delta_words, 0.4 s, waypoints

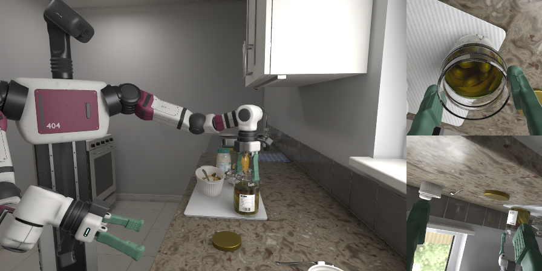R -149 301 515, 86 47 21, -24 0 97, 100. L 150 254 837, 0 100 0, 51 0 -86, 76. Camera 401, 0 14 99, 100 0 0

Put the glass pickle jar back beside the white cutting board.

R left 1 tipaway 0 L left 1 up 1 tipaway 0 open 24
